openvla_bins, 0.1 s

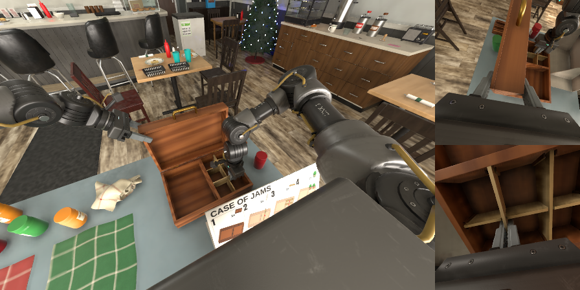R 66 152 696, 0 67 75, -45 -67 60, 4. L -268 -41 553, 62 28 73, 44 65 -62, 55. Base. Head -26 49. Camera 673, 0 -66 -75

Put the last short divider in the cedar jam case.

128 129 129 128 128 128 1 128 128 128 128 128 128 128 128 128 128 128 128
